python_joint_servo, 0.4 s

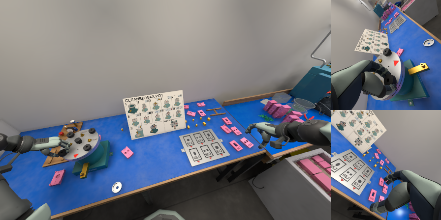R joints 171 77 27 120 66 -3 -61, 443 -363 1078, 0 -1 -100, 98 17 0, 65, tips 13 1 105, 20 78 106, 6 78 106, -8 34 56. L joints 145 39 -65 91 -70 -35 -70, 344 512 1003, 1 0 -100, -72 70 -1, 23, tips 14 -22 104, 20 -58 105, 5 -58 105, -8 -36 47. Torso joints 760. Base. Camera 137 8 1500, 74 6 -67, 8 -100 0
right.servo_j([2.986, 1.342, 0.475, 2.086, 1.144, -0.051, -1.068])
right.gripper.move(0.065)
right.move_thumb(0.013, 0.001, 0.105)
right.move_index(0.020, 0.078, 0.106)
right.move_middle(0.006, 0.078, 0.106)
right.move_ring(-0.008, 0.034, 0.056)
left.servo_j([2.527, 0.683, -1.136, 1.580, -1.223, -0.605, -1.223])
left.gripper.move(0.023)
left.move_thumb(0.014, -0.022, 0.104)
left.move_index(0.020, -0.058, 0.105)
left.move_middle(0.005, -0.058, 0.105)
left.move_ring(-0.008, -0.036, 0.047)
torso.move(0.760)
base.move(0.000, 0.000, 0.000)

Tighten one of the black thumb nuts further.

right.servo_j([2.986, 1.344, 0.474, 2.089, 1.144, -0.049, -1.068])
right.move_thumb(0.013, 0.001, 0.104)
right.move_middle(0.005, 0.078, 0.106)
right.move_ring(-0.008, 0.034, 0.055)
left.servo_j([2.537, 0.772, -1.017, 1.434, -1.206, -0.853, -1.340])
left.gripper.move(0.008)
left.move_thumb(0.014, -0.048, 0.094)
left.move_index(0.018, -0.043, 0.101)
left.move_middle(0.005, -0.044, 0.100)
